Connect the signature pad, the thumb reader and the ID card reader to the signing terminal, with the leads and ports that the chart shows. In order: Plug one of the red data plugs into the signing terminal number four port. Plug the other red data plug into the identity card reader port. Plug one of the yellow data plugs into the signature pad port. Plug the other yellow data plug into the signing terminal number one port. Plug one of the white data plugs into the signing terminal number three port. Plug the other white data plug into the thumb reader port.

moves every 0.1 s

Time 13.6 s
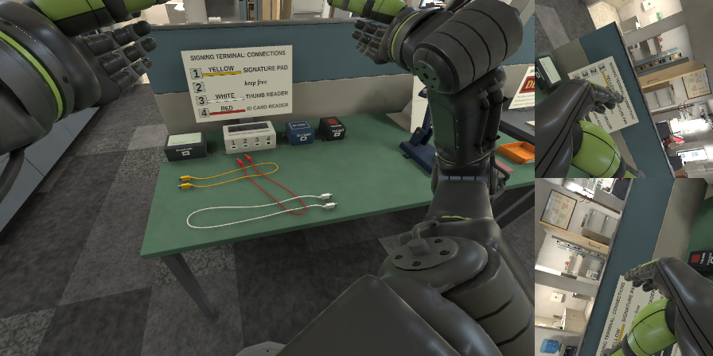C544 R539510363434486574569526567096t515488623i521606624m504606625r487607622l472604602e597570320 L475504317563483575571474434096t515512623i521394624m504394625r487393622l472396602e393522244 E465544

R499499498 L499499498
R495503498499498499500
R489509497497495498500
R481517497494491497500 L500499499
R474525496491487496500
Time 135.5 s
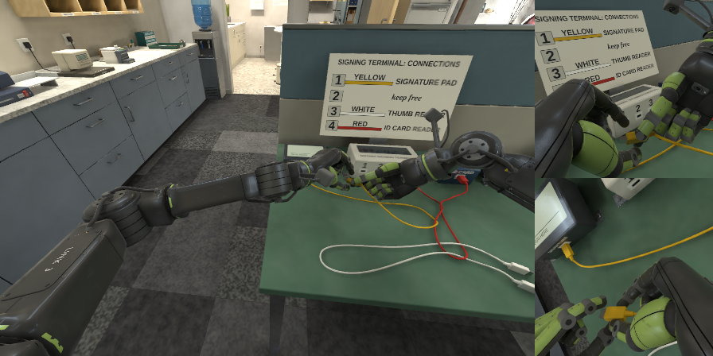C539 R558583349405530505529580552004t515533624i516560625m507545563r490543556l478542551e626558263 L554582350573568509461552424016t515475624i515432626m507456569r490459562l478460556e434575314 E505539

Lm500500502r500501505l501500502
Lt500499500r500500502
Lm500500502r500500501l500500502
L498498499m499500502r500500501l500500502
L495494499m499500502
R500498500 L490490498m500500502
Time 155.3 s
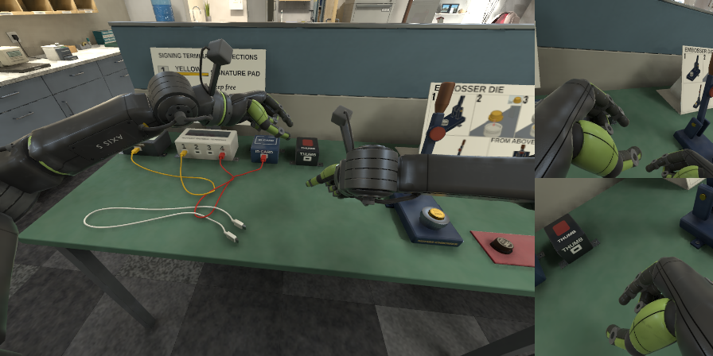C539 R530582346446570547580523556015t515525624i515568625m506543574r490540566l479539560e608538284 L513550353580559491480513403016t515474624i515431626m506456574r490460566l478461559e403549304 E505539

R456505478504485491500e474494519 L477516502482494496500
R456505478504485491500 L477515501483494495500
R456504478503485492500 L476516502483494495500
R456505477503485491500 L477516502483494496500
R458506478504485491500 L477516501483494496500
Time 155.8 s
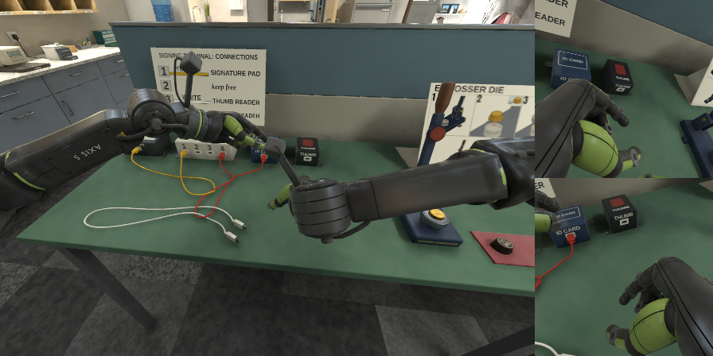C539 R506586334448577536563506578015t515525624i515568625m506543574r490540566l479539560e592535295 L500559354586548483491482402016t515474624i515431626m506456574r490460566l478461559e395554298 E505539

R464513481503487493500 L477516501483494496500
R472520485502490495500 L477516502483494496500
R485523491501495497500 L478516502483495496500
R497522496 L479517501482495496500
R501513499 L478516501482494496500
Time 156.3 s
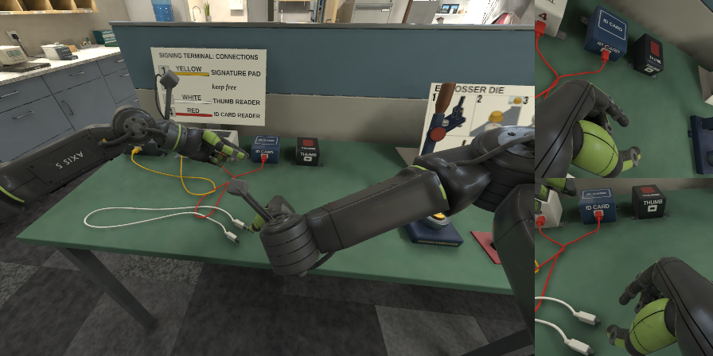C539 R497597329449580532554500584015t515525624i515568625m506543574r490540566l479539560e579539301 L488568355592534479499450413016t515474624i515431626m506456574r490460566l478461559e390558292 E505539

L478516501483494496500
L477516501483494496500
L477516500483494496500
L478516500483494496500
L479515501484494496500
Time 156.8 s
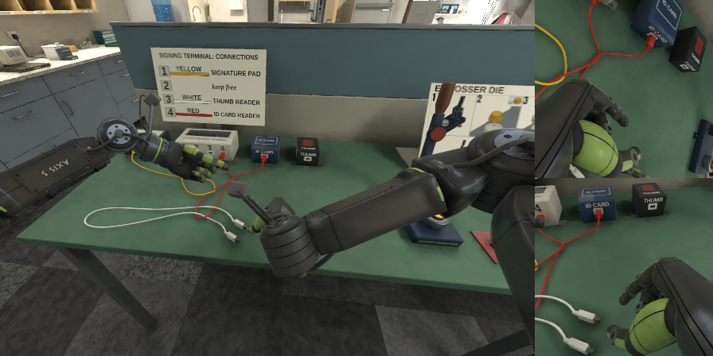C539 R497597329449580532554500584015t515525624i515568625m506543574r490540566l479539560e579540301 L475577357596520481503425434016t515474624i515431626m506456574r490460566l478461559e385561287 E505539

L483513501487495496500
L488509500490497498500
L494504499495498499500
hold
hold
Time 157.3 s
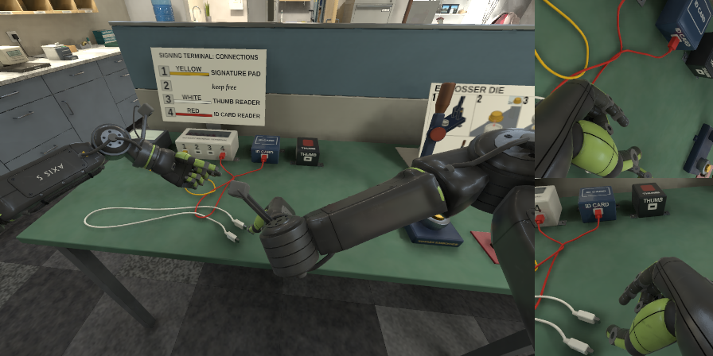C539 R497597329449580532554500584015t515525624i515568625m506543574r490540566l479539560e579540301 L470580357598514484503417444016t515474624i515431626m506456574r490460566l478461559e384562285 E505539

hold
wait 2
R502499499 L503499499e501497502
Le501497502
L502498499
hold
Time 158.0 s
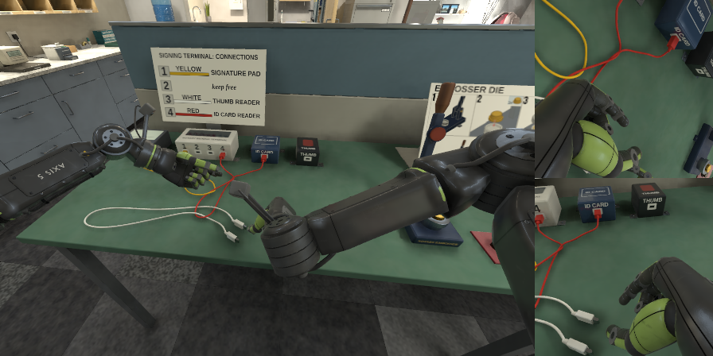C539 R497597329449580532554500584015t515525624i515568625m506543574r490540566l479539560e580540301 L471580357598515484503417444016t515474624i515431626m506456574r490460566l478461559e384562285 E505539

hold
R495505503
R489510506
R488512507
R488511507
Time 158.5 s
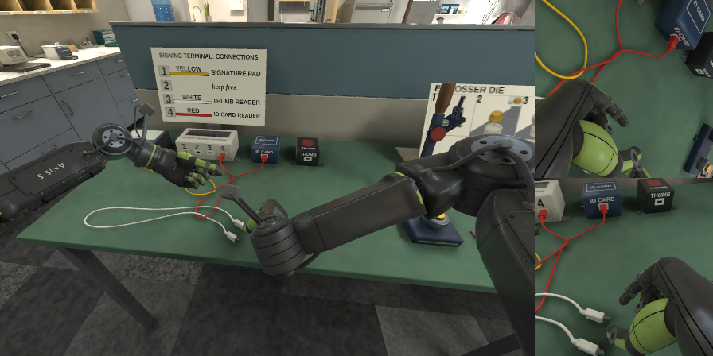C539 R492602332449580532554500584015t515525624i515568625m506543574r490540566l479539560e576542303 L471580357598515484503417444016t515474624i515431626m506456574r490460566l478461559e384562285 E505539

R489510506501501500500
R490510505
R493508504
R495506503t500505500i500496500
R496506502e492501501
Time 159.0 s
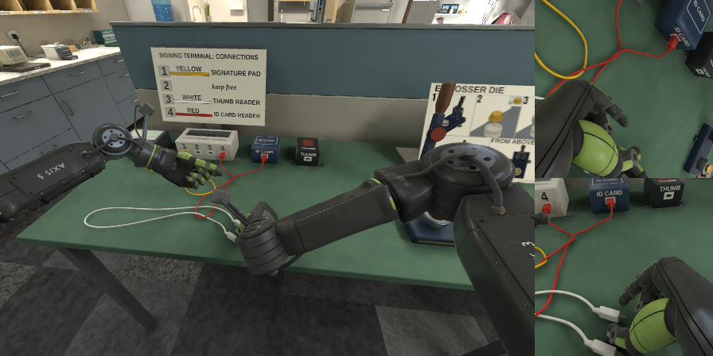C539 R488607335449580533554500584012t515528624i515567625m506543574r490540566l479539560e570546305 L471580357598515484503417444016t515474624i515431626m506456574r490460566l478461559e384561285 E505539

R497506501t500505500i500495500e494502501
Rt499504500i500495500e498502501
R500500500t499504500i500495500
Rt499504500i500495500
Rt500505500i500495500
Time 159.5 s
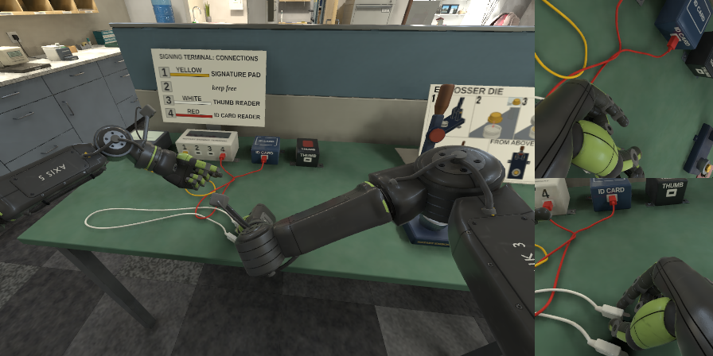C539 R487609336449580533554500584002t515534625i516559626m506543574r490540566l479539560e568548305 L471581357598515484503417444016t515474624i515431626m506456574r490460566l478461559e384562285 E505539

Rt500505500i501495500
Rt500505500i501494500
Rt500504499i501496499
R501498499t500509496i501491496m500500498r500500498l500500498
R501493499t500515494i502486494m500500497r500500497
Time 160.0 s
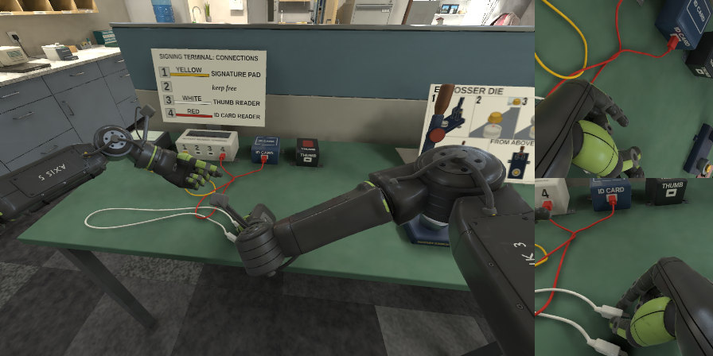C539 R487609336449580533554500584000t515536624i516556626m506543573r490540565l479539558e568548305 L471581357598515484503417444016t515474624i515431626m506456574r490460566l478461559e384562285 E505539

R501485499t500510496i501490496m500500497r500500497l501500497
R502478500501498500500t501506498i501494498m500500497r500500497
R504476502503496499500m500500497r500500497l501500498
R507480505505492497500m500500497r500500497l500500498
R510485508507488496500i501494498m500500497r500500497l500500498
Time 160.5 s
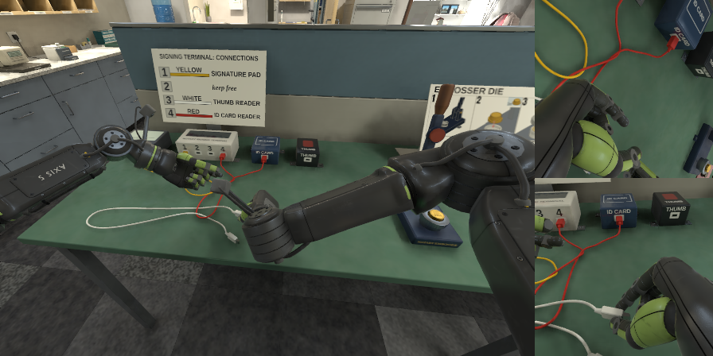C539 R489599337449580533546493588000t515536624i516557625m506544568r490540561l479539555e573541303 L471581357598515484503417444016t515474624i515431626m506456574r490460566l478461559e384562285 E505539

R512488510509486496500
R512489509509485496500m500500497r500501498l500501499
R512489509509485496500
R512489510509485495500
R512489510509485495500r499502499l500501499
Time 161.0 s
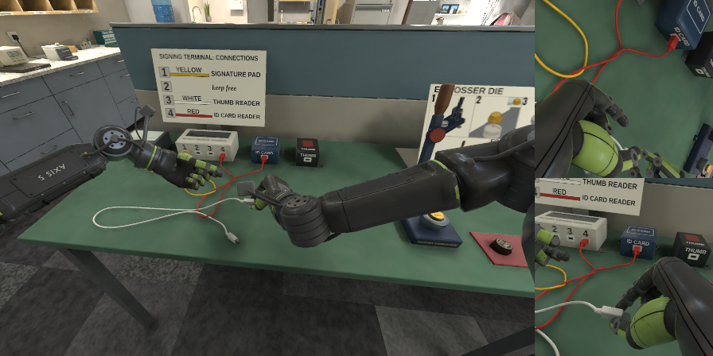C539 R495593343447579531518475595000t515536624i516557625m506544565r490541559l479540553e586537298 L471581357598515484503417444016t515474624i515431626m506456574r490460566l478461559e384562285 E505539

R512489509509486496500
R513489509509486496500
R513489509509485495500 L503499499
R512489509509485495500e521505488 L513500497
R512489510509486496500e525515488 L523502495
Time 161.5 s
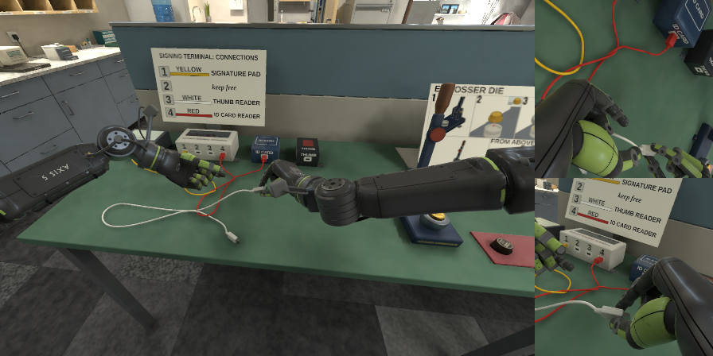C539 R501587348446579530489458590000t515536624i516557625m506544565r490542558l478541553e598535292 L475581357598515484503417444016t515474624i515431626m506456574r490460566l478461559e385561286 E505539

R513490510509486496500e523518489 L528503495
R512489510509486496500m500501500e519512490 L528502495500501500500
R509491507507488496500t502507498e511505493 L527503495
R507494504505492497500 L525502495
R504496502503496499500 L516501497
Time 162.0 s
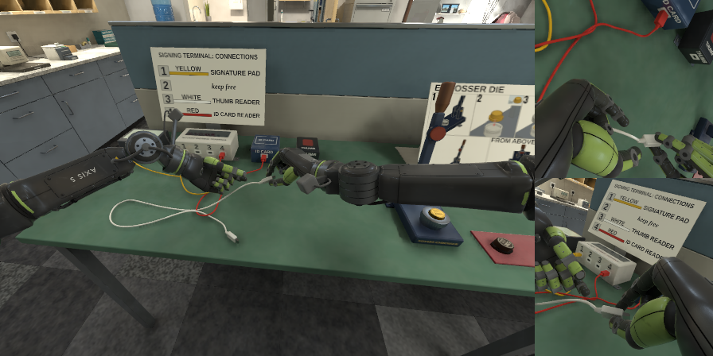C539 R505582352445579529468449580000t516536624i516557625m506545565r490542558l478541553e606539287 L488583354597515483502417444016t515474624i515431626m506456574r490460566l478461559e389562292 E505539

hold
Rt501506498
hold
hold
hold
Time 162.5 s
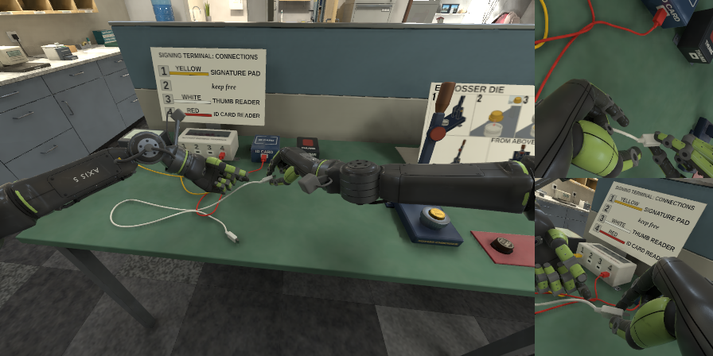C539 R505582353445578528467448579000t516536624i516557625m506545565r490542558l478541553e606539287 L489583354597515483503417444016t515474624i515431626m506456574r490460566l478461559e390562292 E505539

hold
hold
L509501498501500499500
L517503497501499498500
R501499499 L520504497501499498500
L518503498501499498500
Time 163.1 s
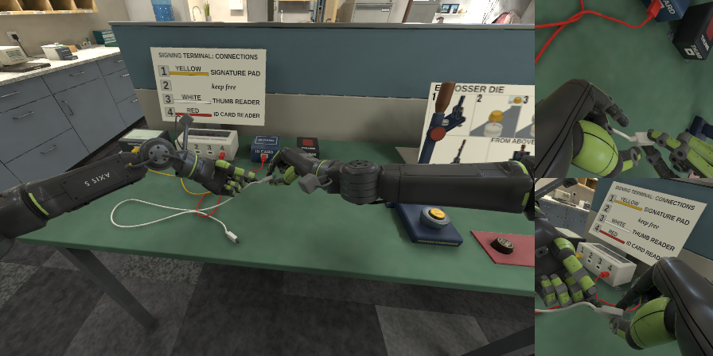C539 R505582353445578528468448579000t516536624i516557625m506545565r490542558l478541553e606539287 L495584354598512484501418443016t515474624i515431626m506456574r490460566l478461559e392564294 E505539

L516502497501499498500
L513502497t500495500i500506500
L511501498
L510500498t500495500i500506500
L507499498t500498500i501506500
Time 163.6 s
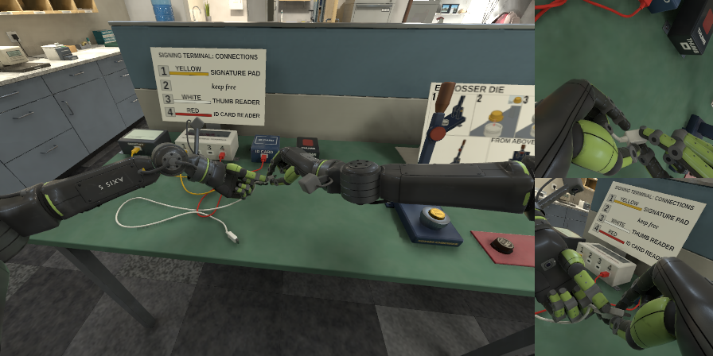C539 R506582353445578529468448579000t515536624i516556625m506545565r490542558l478541553e606539287 L501585353598511485500418443009t515471625i515437626m506456574r490460566l478461559e394565297 E505539

Rt502507498 Lt500501500i501506500
Rt502509498i501492497m500500499r500500499 Li501507500
Rt503510498i502491497r500501499l500500499 Li500507500
Rt503512497i502490496m500500498r500501498 Lt500493499i500506498r500500499
Rt503513496i502488496 Lt501486497i502511496m500500497r500500497l501500498
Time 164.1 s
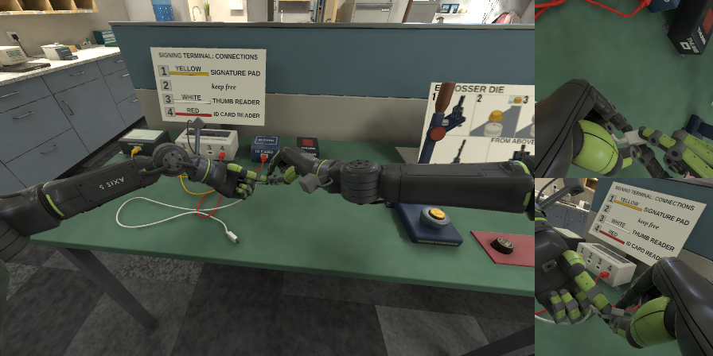C539 R506582353445578528468448579000t515536624i517556625m506545564r490543557l478541552e606539287 L501585353598511485500418443007t515471625i516443626m506456574r490460566l478461559e395565297 E505539

Rt503514495i502487495l500501499 Lt501481495i503515493
Rt502512496i501489496 Lm500500497r500500497l501499497
Rt502507498i500493498 Li502515494m500500497r500500497
Rt502505498i500494498 Li502515495m500500497r500500497l500500498
Rm500500501r500500501l501499501 Lm500500497r500500497l500500498
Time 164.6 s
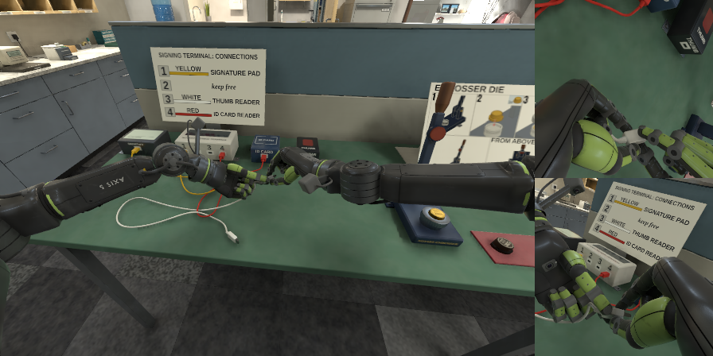C539 R505582353445578528468448579000t515536624i516556625m507545563r490543556l478542551e606539287 L501585353598511485500418443006t515470625i516443626m506455569r490460561l479460555e395565297 E505539

Rt503506498
Ri501495498m500500502 Lm500500497r500499497l500499498
hold
Rt502505499i501496499
Rt501502500i500498500m500500499 Lm500500497r500499498l500499498
Rt500499500i500501500
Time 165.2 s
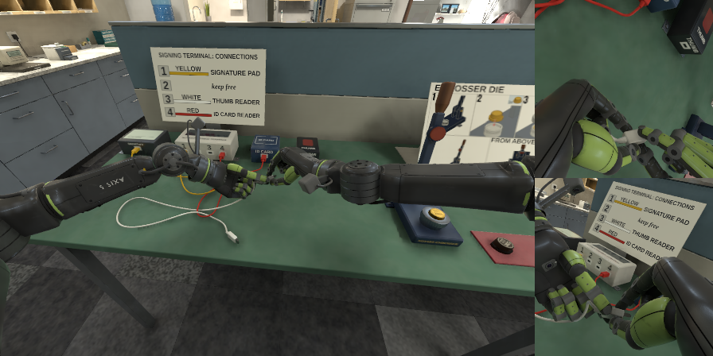C539 R506582353445578528468448579001t515535624i516557626m507545565r490543557l478541552e606539287 L501585353598511485500418443006t515470625i516443626m507455566r490459558l478459552e395565297 E505539

Rt500497500i499503500e501503500
Rt500495500i499505500 Lm500500498r500499499e501498501
Rt500490500i499511500m500500502r500500502l500499503
Rt500493500i499509500m500497505r500497504
R501499499r500499503
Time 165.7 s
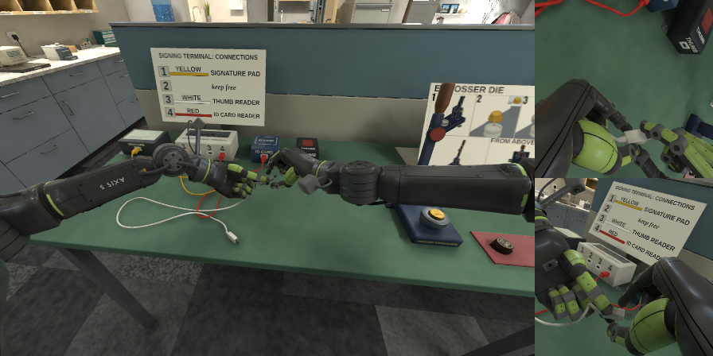C539 R505583353445578528468448579014t515526624i515567625m507544566r490542559l478540554e606541287 L502586353598511485500418443006t514470625i516443626m507455563r490457556l478458551e395564297 E505539

Rm500498504r500500502l501498503
Rr500500502l501498503
Rm500500502l501499503
Rm500500502r500500502
R501498499r500500502
R504493497m500501502r500500502l500500501e505500496
R508488495r500500502e509498492 L499499499
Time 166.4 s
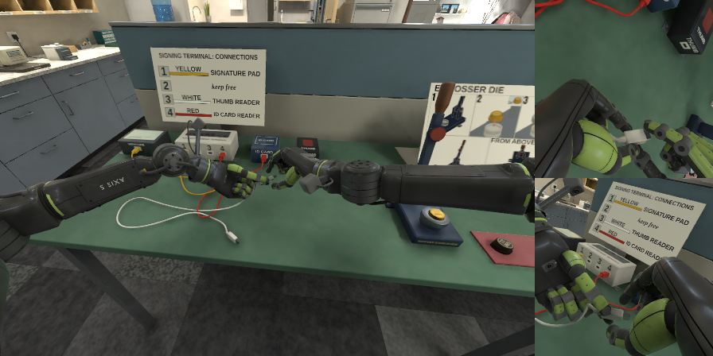C539 R506581352445578528468448579015t515525624i515569626m507542572r490541564l479538558e607540286 L502586353598511485500418443006t514470625i516443626m507455562r490457556l478458551e395564297 E505539

R512483492499501500500l500501501e511494489 L495498502502497502500
R513481490498503501500m499501501r500499501e511493488 L491498505503494505500
R508487489496507502500m499501501r500499501e509500492 L485499508504491508500
R501496489494511504500m500501501 L480501510505488510500
R496503488493513505500m500501501 L477500512506486511500
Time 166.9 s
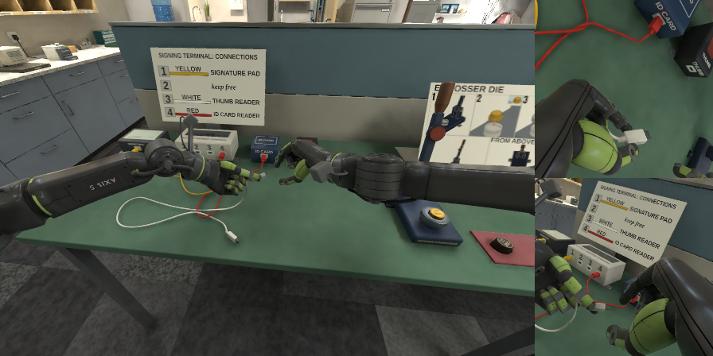C539 R510575348445578529475451584015t515525624i515569626m506543573r490540566l478539559e612540282 L496586356598520496514422439006t514469625i516443626m507455562r490457556l478458551e392560295 E505539

R493506488492515505500 L478500513506486512500
R493506488491516505500 L479501512505486512500
R493506489491516505500 L479501512505486512500
R493506488492516505500 L479500512506486511500
R493506488492515505500e481499514 L479500512506486511500e502493502
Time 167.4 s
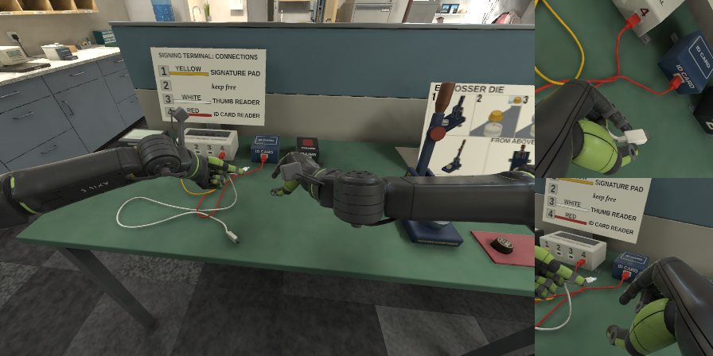C539 R507579342447578533509466594016t515525624i515569626m506544574r490540566l478539559e605544288 L482588366587541528549437440006t514469625i516443626m507455562r490457556l478458551e391556294 E505539

R493506488491515505500e477494514 L480501512506486512500
R492506488491516505500e476493515 L480501513506487512500
R493506488492516504500e476495514 L480501513506486511500
R493506488492515504500 L480501513506486511500
R493507488491515505500 L481502512505486512500
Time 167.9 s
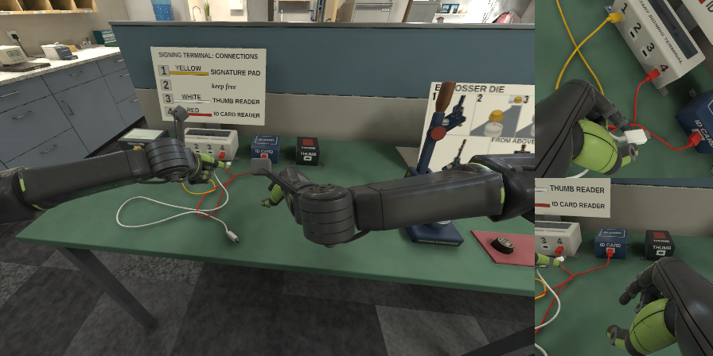C539 R503582336449579536539484591016t515525624i515569626m506544574r490540566l478539559e593541296 L470589375566552553575457450006t514469625i516443626m507455562r490457556l478458551e393554296 E505539

R493507488491516505500 L481501513506486512500
R492508486492515504500 L481502512506486512500
R490511483493512504500 L480502513506486511500
R485517476496508503500 L481502513506486511500
R482523471498504501500 L481503513505486512500
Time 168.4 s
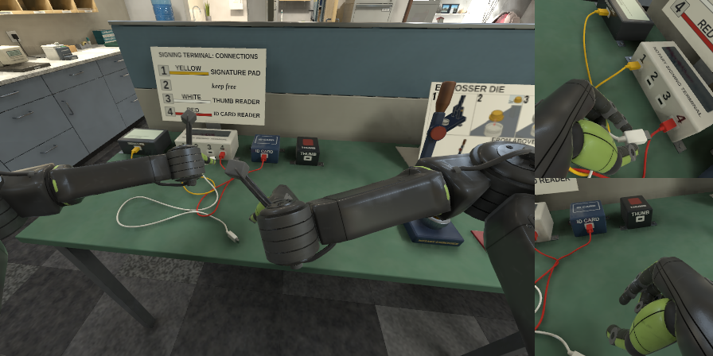C539 R497589327452579537560499580016t515525624i515569626m506544574r490540566l478539559e579545302 L458590384538556574593480468006t514469625i516443626m507455562r490457556l478458551e399554301 E505539

R484521473e468506507 L481503513505486512500
R488515479e475496504 L482503513506486511500
R494508488e487495502 L484504514505488510500
Re496497500 L488506516504490509500e519498512
R500499499 L493509519503494506500e520496512
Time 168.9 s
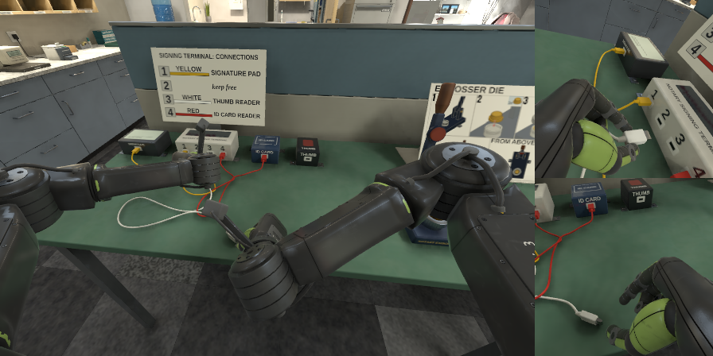C539 R492597319452580537561500579016t515525624i515569626m506544574r490540566l478539559e568546305 L448594392510554584599499489006t514469625i516443626m507455562r490457556l478458551e409556308 E505539

L498510520501497503500e517500509
L500509516
L502507512499499500500
L501504506
hold
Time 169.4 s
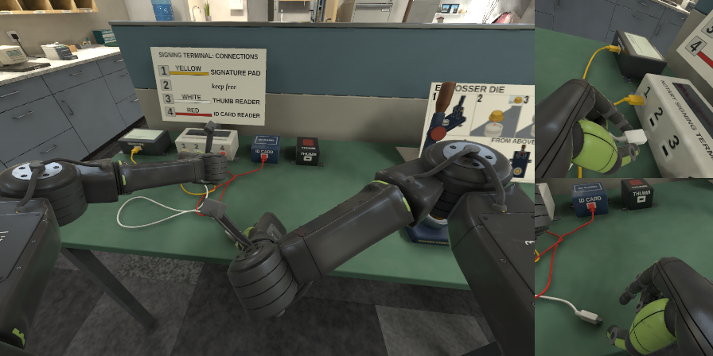C540 R491597319452580537561500579016t515525624i515569626m506544574r490540566l478539559e568546305 L447599401504554584600503494006t514469625i516443626m507455562r490457556l478458551e416556311 E505539

hold
R501499499
hold
L501498499
L501497499
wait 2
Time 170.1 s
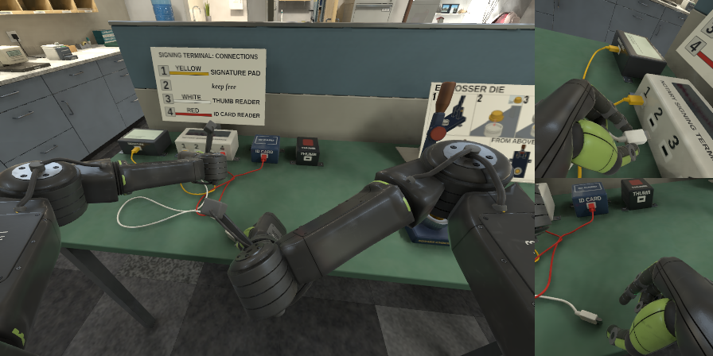C539 R492597319452580537561500579016t515525624i515569626m506544574r490540566l478539559e568546305 L447598401504553584600503494006t514469625i516443626m507455562r490457556l478458551e416556311 E505539

hold
L504502502499502499500
L507505505498504498500
L508507507497505498500
L507506507497505498500
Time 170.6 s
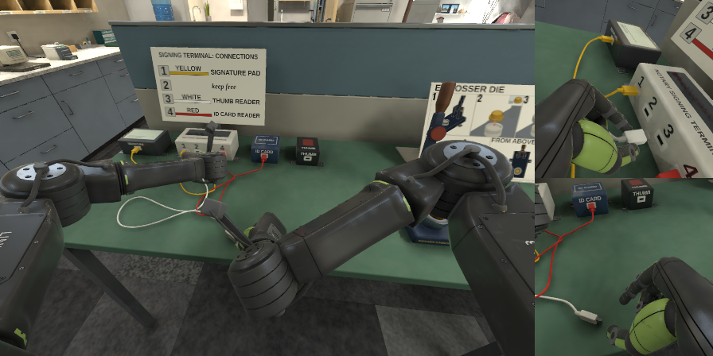C539 R492597319452580537561500579016t515525624i515569626m506544574r490540566l478539559e568546305 L449601404510556582599500488006t514469625i516443626m507455562r490457556l478458551e416557311 E505539

L505503506
L503500505
L502499503
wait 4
L500499499
hold
hold
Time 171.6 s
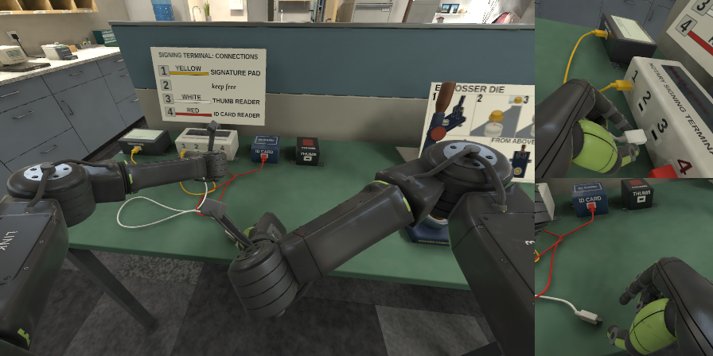C539 R492597319452580537561500579016t515525624i515569626m506544574r490540566l478539559e568546305 L450602406512557581599499486006t514469625i516443626m507455562r490457556l478458551e418558312 E505539

hold
L500498502500501498500
L500498504501501497500
L501499504501500497500
L502499503500499498500
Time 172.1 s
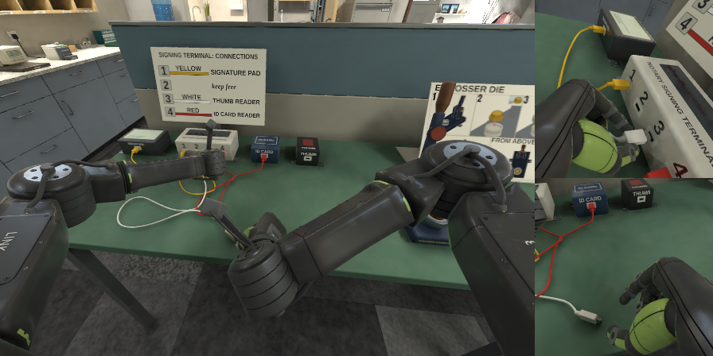C539 R492597319452580537561500579016t515525624i515569626m506544574r490540566l478539559e568546305 L450602407514556582599496486006t514469625i516443626m507455562r490457556l478458551e418558312 E505539

L502498502500499499500
L502498503500499499500
L502498504500499498500
L502498504500499498500
L502498504
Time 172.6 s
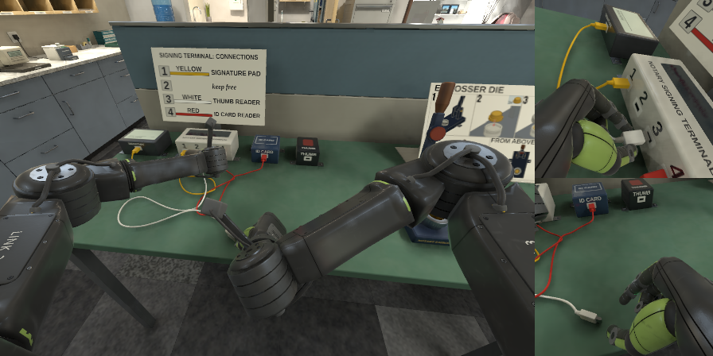C539 R492597319452580537561500579016t515525624i515569626m506544574r490540566l478539559e568546305 L450602409514556581599493488005t511469624i516443626m507455562r490457556l478458551e419558313 E505539

hold
L502498503501500500500
L502498502
hold
hold
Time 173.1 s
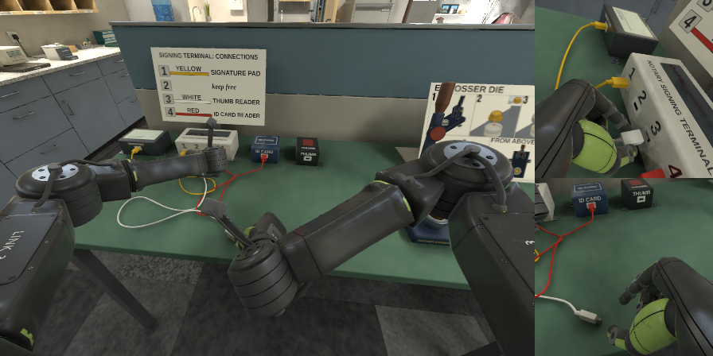C539 R492597319452580537561500579016t515525624i515569626m506544574r490540566l478539559e568546305 L450602409514556582599493489005t511469624i516443626m507455562r490457556l478458551e420559313 E505539

L501497499t505485496
L501497496t505486497i502514495
L501498494t504487497i502513496
L500498493t504488497i502512496
L500498492
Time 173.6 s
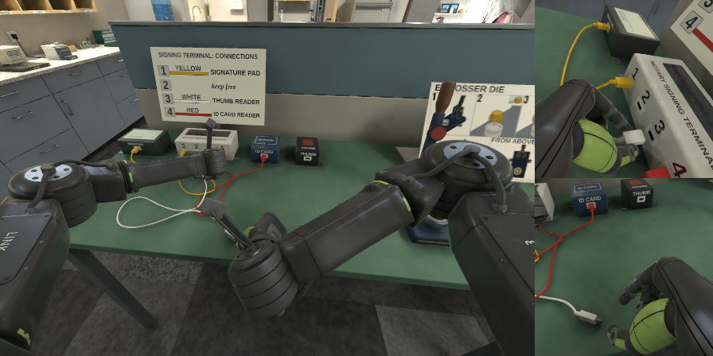C540 R492597319452580537561500579016t515525624i515569626m506544574r490540566l478539559e568546304 L450602406514556582599493488006t513469625i516443626m507455562r490457556l478458551e418558312 E505539

L500498493i502512496
L500498495m500500501
Lt502489497i502511496
Lr499500500
hold
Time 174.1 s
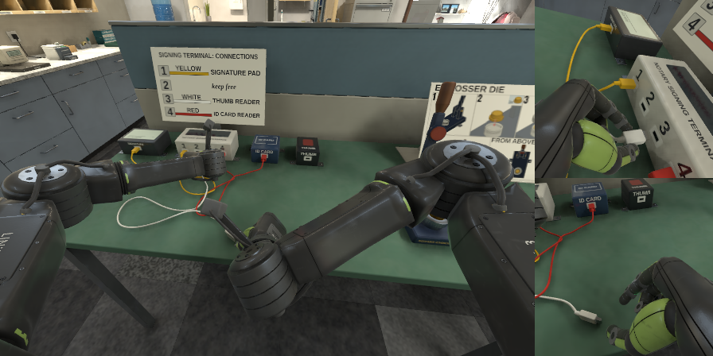C539 R492597319452580537561500579016t515525624i515569626m506544574r490540566l478539559e568546305 L450602405514556582599493488006t513470625i516443626m507455563r490458556l478458551e417558311 E505539

hold
hold
hold
L501499502498501501500t503485496i502515495m500501501r500500501l501501501
L501499505497502502500t503483495i503516494m500501500
L502498506497502502500r500499500l501500500
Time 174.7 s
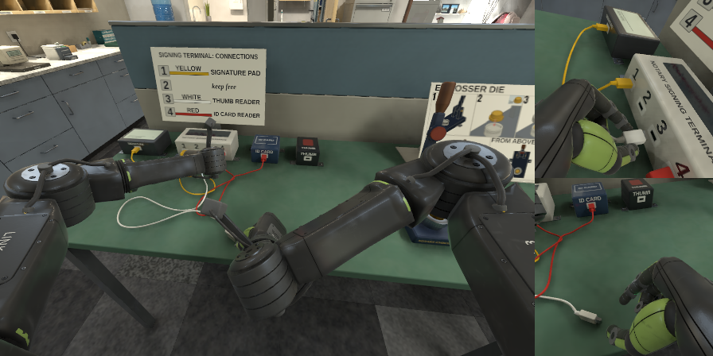C539 R492597319452580537561500579016t515525624i515569626m506544574r490540566l478539559e568546305 L450602407514558580599494487005t513469625i517443626m507455564r490458557l478459552e417558312 E505539

L502498505497501501500m500500499l500499499
L501498504497500500500i501516494r500499499
L501498503
L501499502500499499500
L501499502500498499500
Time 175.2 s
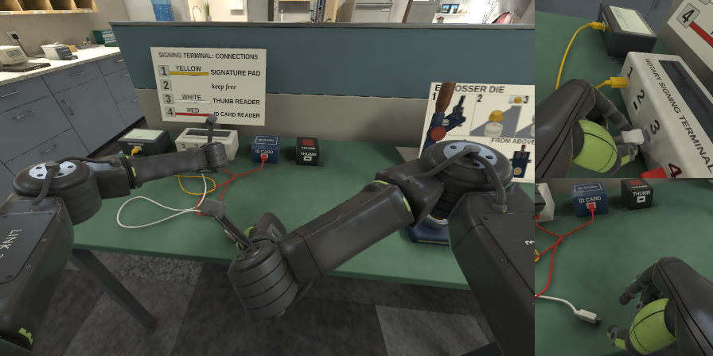C539 R492597319452580537561500579016t515525624i515569626m506544574r490540566l478539559e568546305 L451602409514561578599493487003t513468624i516444626m507455563r490457556l478458551e420557313 E505539

L501499503500498499500
L502498503500499499500
hold
hold
hold
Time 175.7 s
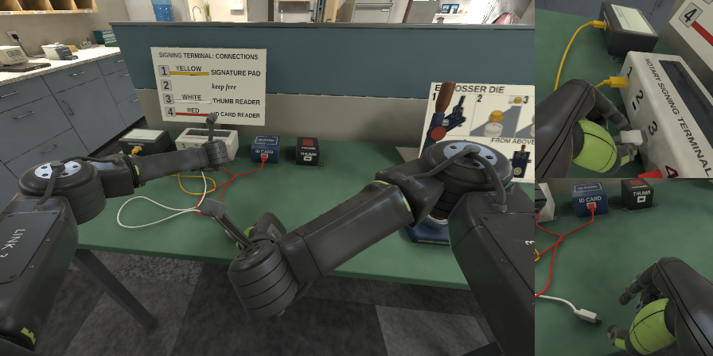C539 R492597319452580537561500579016t515525624i515569626m506544574r490540566l478539559e568546305 L451602410514561578599492489004t512468624i516443626m507455563r490457556l478458551e421558313 E505539

hold
L502498501501499499500
L503498502501495499500t505478493i504523491
L504498503500491499500t506472489i505529486
L505497504500490499500t507471489i506530486
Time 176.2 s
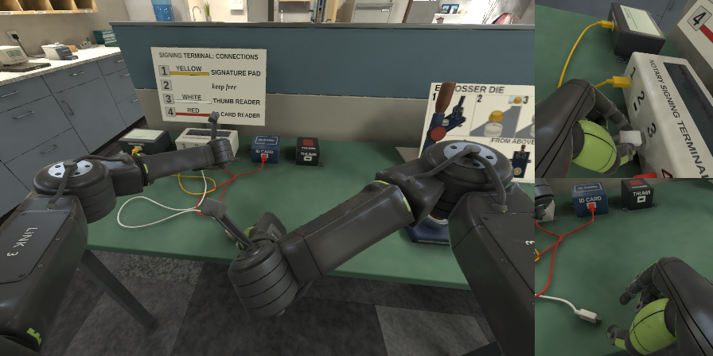C539 R492597319452580537561500579016t515525624i515569626m506544574r490540566l478539559e568546305 L451602410507561579600491498003t510467624i517443626m507455563r490457556l478458551e425558315 E505539

L505497505500490499500
L504497506501493499500
L504498507
L503498508
L503498508
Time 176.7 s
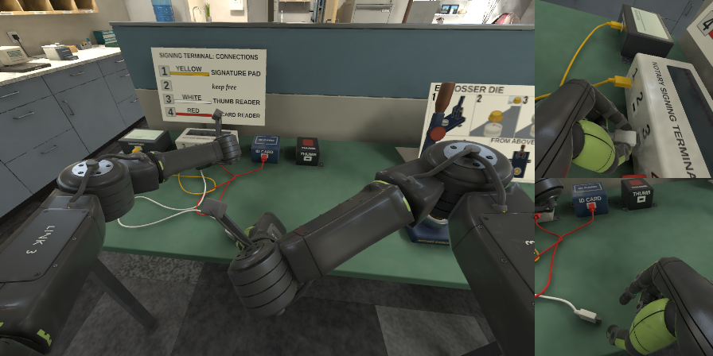C539 R492597319452580537561500579016t515525624i515569626m506544574r490540566l478539559e568546305 L451602412501561579599490507001t506465623i516442627m507455563r490457556l478458551e432559317 E505539

hold
hold
hold
L503498502t512479494i505526489
L502498499t511483495i504523491
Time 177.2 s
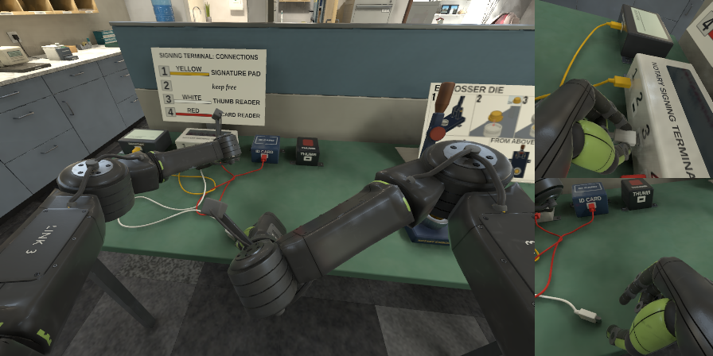C539 R492597319452580537561500579016t515525624i515569626m506544574r490540566l478539559e568546305 L451602412501561579599489507001t506465623i516441627m507455563r490457556l478458551e432559317 E505539

L502498497t511486497i504520493
L502498496t510487497i502519493
L502497494t508489498i500517494
L501497493500500500500t507490498i500516495
L500498492
